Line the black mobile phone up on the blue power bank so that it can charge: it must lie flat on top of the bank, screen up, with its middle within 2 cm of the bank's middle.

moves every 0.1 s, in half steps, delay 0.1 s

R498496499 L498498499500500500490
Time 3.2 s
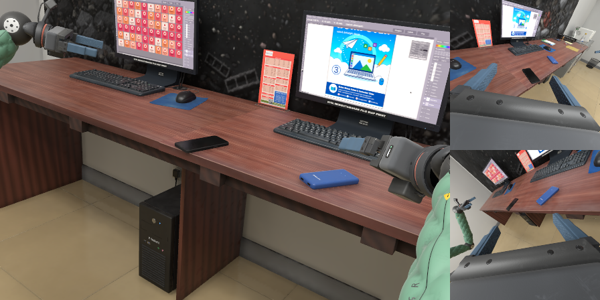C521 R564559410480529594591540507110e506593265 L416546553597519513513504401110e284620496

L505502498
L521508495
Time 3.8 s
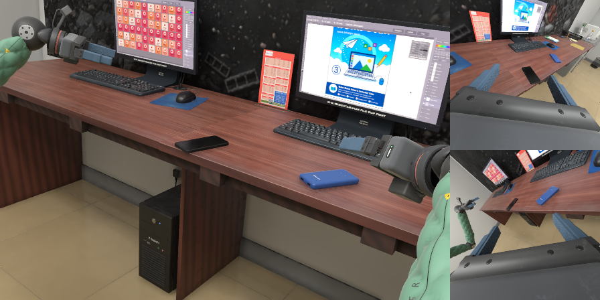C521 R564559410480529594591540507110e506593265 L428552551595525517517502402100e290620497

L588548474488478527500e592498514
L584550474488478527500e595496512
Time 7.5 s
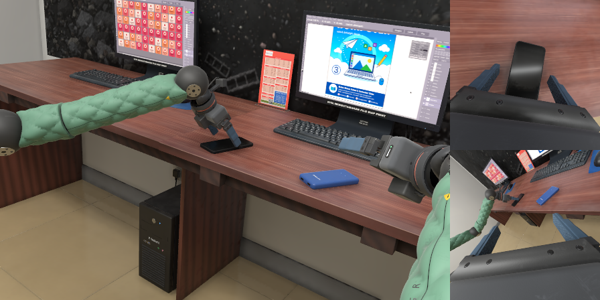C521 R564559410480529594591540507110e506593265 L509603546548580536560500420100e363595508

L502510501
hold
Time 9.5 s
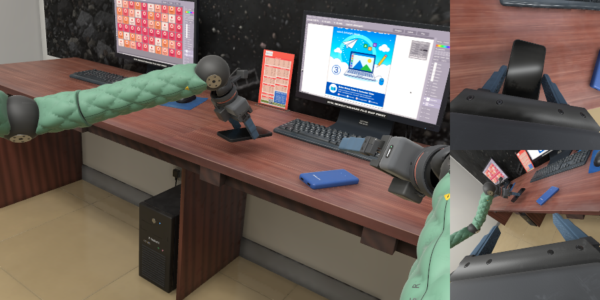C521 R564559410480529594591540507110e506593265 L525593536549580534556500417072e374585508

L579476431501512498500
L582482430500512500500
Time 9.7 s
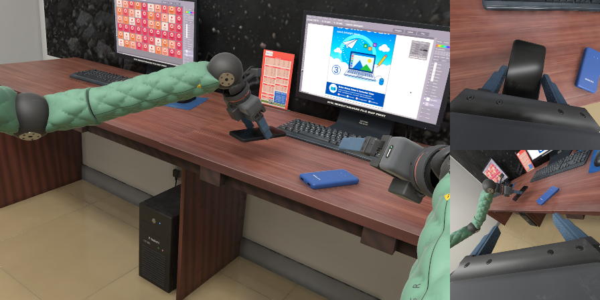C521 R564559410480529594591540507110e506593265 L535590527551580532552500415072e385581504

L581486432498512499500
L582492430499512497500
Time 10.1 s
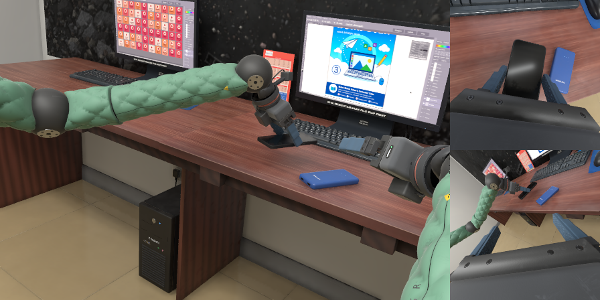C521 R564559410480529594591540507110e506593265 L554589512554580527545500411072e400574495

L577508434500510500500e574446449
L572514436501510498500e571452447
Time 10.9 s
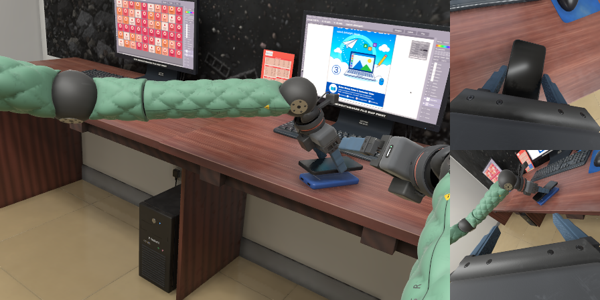C521 R564559410480529594591540507110e506592265 L575596496556580523538500408072e417561483

hold
L496496498
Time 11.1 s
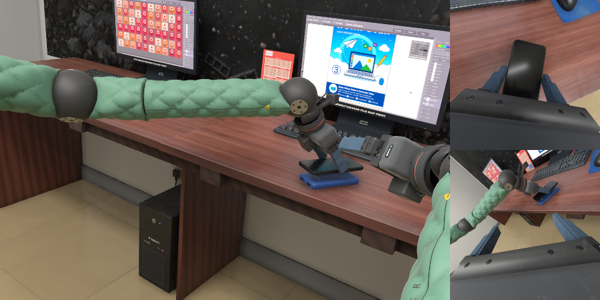C521 R564559410480529594591540507110e506592265 L575596495556580523538500408072e417561483

hold
L498502499
L498508499
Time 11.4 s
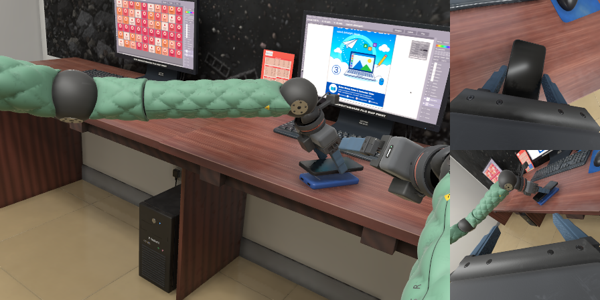C521 R564559410480529594591540507110e506592265 L575597495556580523538500408072e417561483

L497514496
L496514498498500499500
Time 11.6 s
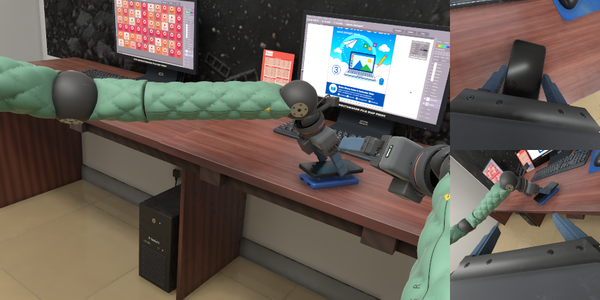C521 R564559410480529594591540507110e506592265 L575599495556580523538500408072e417562482

L496512498
L496508500
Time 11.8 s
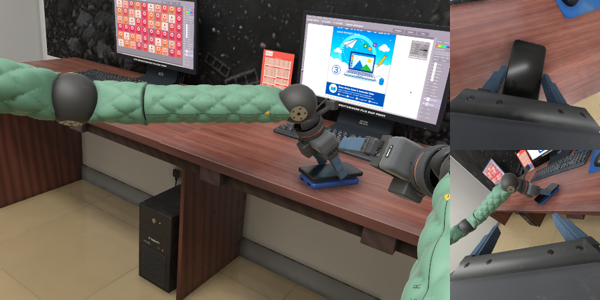C521 R564559410480529594591540507110e506592265 L575600495556580523538500408072e417562482

L496504498
hold
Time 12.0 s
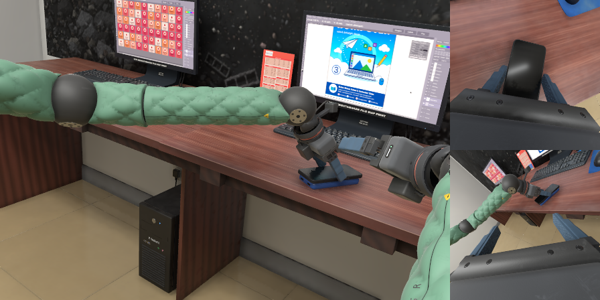C521 R564559410480529594591540507110e506592265 L575602495556580523538500408072e417563482

L498498499
hold
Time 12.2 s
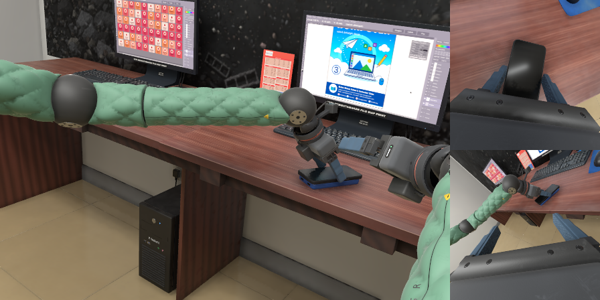C521 R564559410480529594591540507110e506592265 L575602495556580523538500408072e417563482

L496496498500502500500
hold
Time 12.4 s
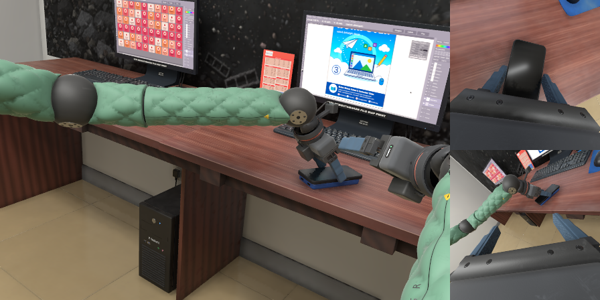C521 R564559410480529594591540507110e506592265 L575602495556580523538500407072e417563482

L496496500500500500500
hold
L497496501500500500528
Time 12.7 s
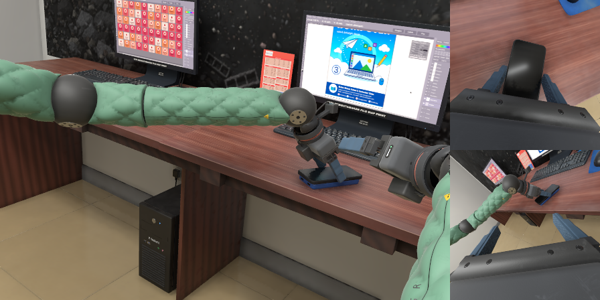C521 R564559410480529594591540507110e506592265 L575602495556580523538500407072e417563482

hold
hold
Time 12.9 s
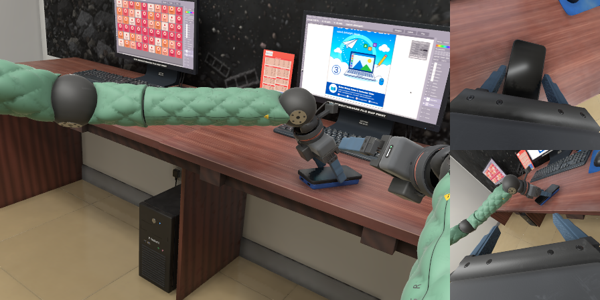C521 R564559410480529594591540507110e506592265 L575602495556580523537500407097e417563482

L496496498
L496494498
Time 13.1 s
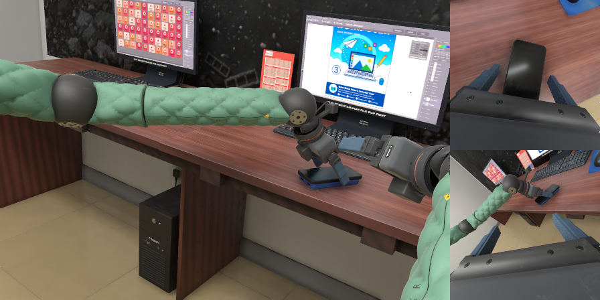C521 R564559410480529594591540507110e506592265 L575602495556580523538500407100e417563482

L495486497
L488474496
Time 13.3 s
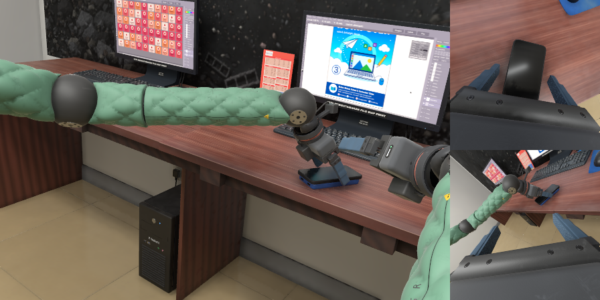C521 R564559410480529594591540507110e506592265 L575601495556580523538500407100e417563482

L480458494
L472442490
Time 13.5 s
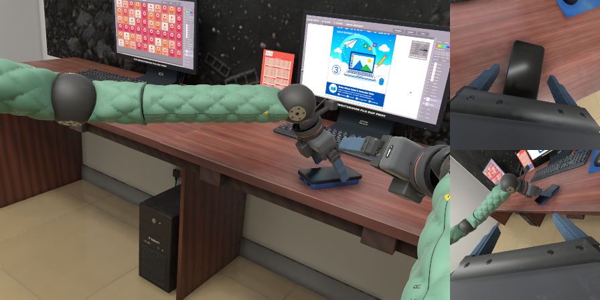C521 R564559410480529594591540507110e506592265 L574599495556580523537500407100e416563483

L458428485
L449422480
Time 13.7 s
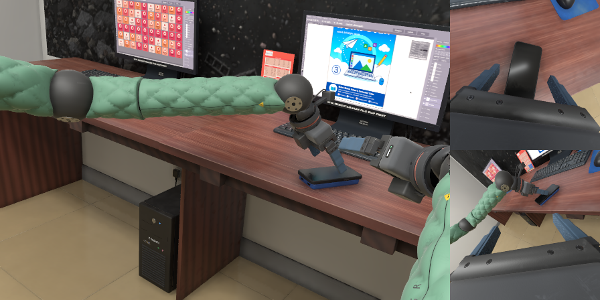C521 R564559410480529594591540507110e506592265 L569591493556580523537500407100e412561489

L440422480
L436426475
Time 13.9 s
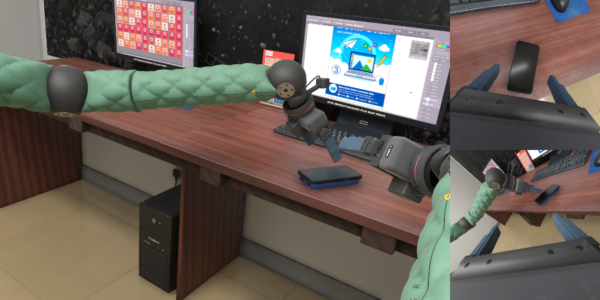C521 R564559410480529594591540507110e506593265 L565584491556580523538500407100e410560491

L440438477
L449450480
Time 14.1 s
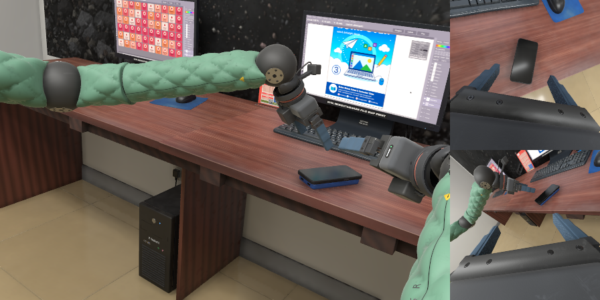C521 R564558410480529594591540507110e506593265 L557576488556579523538500407100e404559498

L464464488e492502507
L475476491
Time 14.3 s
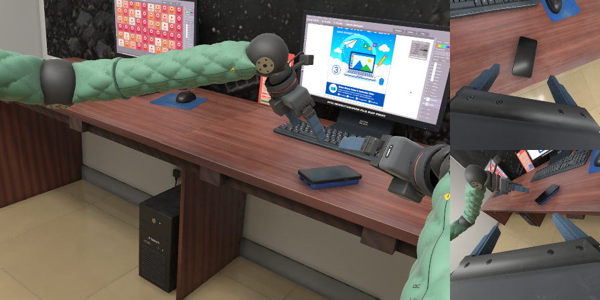C521 R564559410480529594591540507110e506593265 L554572487556580523538500407100e403559500

hold
L494494499
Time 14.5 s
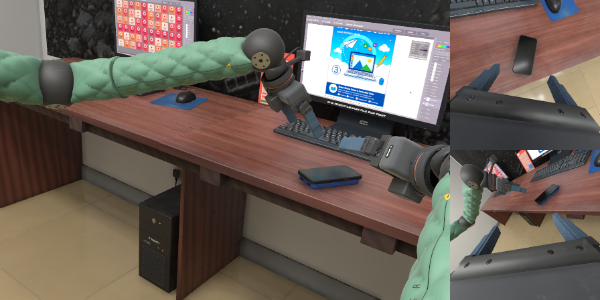C521 R564559410480529594591540507110e506593265 L552571486556580523538500407100e401559501

hold
hold
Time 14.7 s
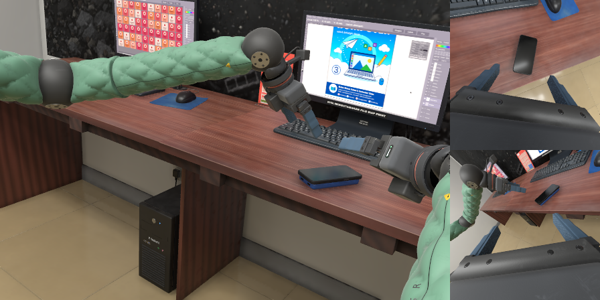C521 R564559410480529594591540507110e506593265 L552571486556580523538500407100e401559501

hold
hold
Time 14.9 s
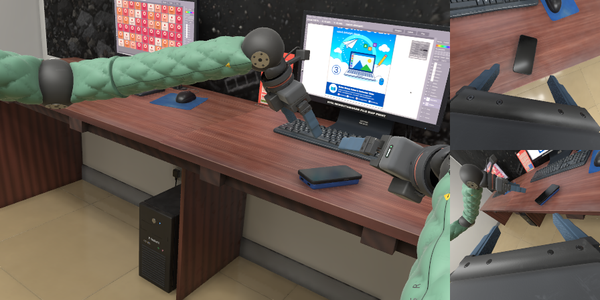C521 R564559410480529594591540507110e506593265 L552571486556580523538500407100e401559501

hold
hold
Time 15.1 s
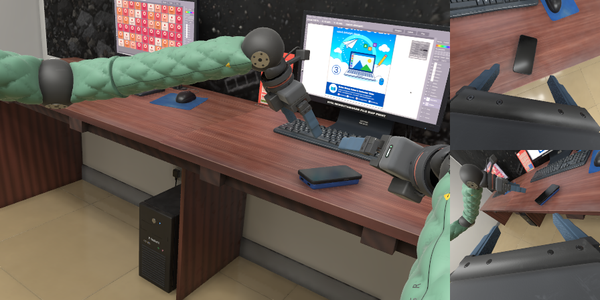C521 R564559410480529594591540507110e506593265 L552571486556580523538500407100e401559501

hold
hold
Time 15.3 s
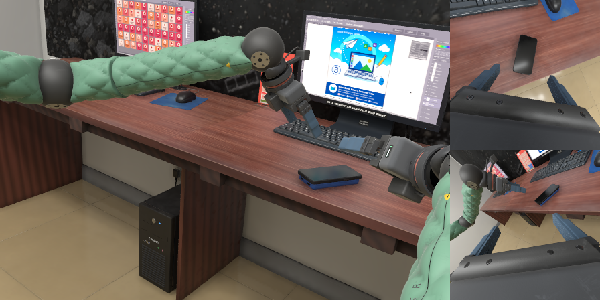C521 R564559410480529594591540507110e506593265 L552571486556580523538500407100e401559501

done
